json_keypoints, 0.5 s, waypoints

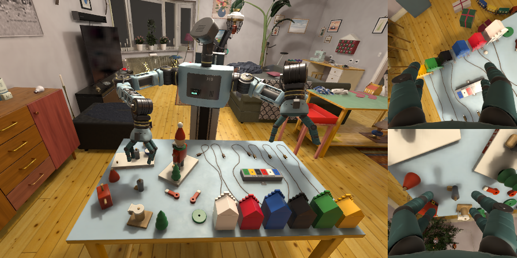R 586 -175 127, 31 3 -95, -9 100 0, 68, tips 19 -42 131, 19 42 131, -19 42 131, -19 -42 131. L 550 384 304, 46 12 -88, -20 -95 -24, 112, tips 19 66 131, 19 -66 131, -19 -66 131, -19 66 131. Base. Camera 1108 142 607, -86 -16 -49, -21 98 5
{"right": {"points": [548.1, -178.9, 240.9, 589.8, -218.9, 127.0, 581.6, -131.6, 127.1], "thumb": [18.6, -41.8, 131.0], "index": [18.6, 42.1, 131.1], "middle": [-18.6, 41.8, 131.3], "ring": [-18.6, -41.8, 131.0]}, "left": {"points": [495.6, 369.7, 409.3, 537.1, 321.8, 288.0, 563.4, 447.1, 319.0], "thumb": [18.6, 66.1, 131.0], "index": [18.6, -66.1, 131.0], "middle": [-18.6, -66.1, 131.0], "ring": [-18.6, 66.1, 131.0]}, "base": [0.0, 0.0, 0.000]}

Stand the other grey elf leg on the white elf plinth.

{"right": {"points": [600.0, -168.2, 208.1, 656.8, -200.9, 98.5, 638.0, -115.5, 98.1], "thumb": [18.3, -42.4, 131.3], "index": [18.6, 41.3, 131.0], "middle": [-18.6, 41.4, 131.3], "ring": [-18.6, -41.5, 131.0]}, "left": {"points": [495.8, 369.9, 409.3, 537.3, 321.9, 288.0, 563.6, 447.2, 318.9]}}
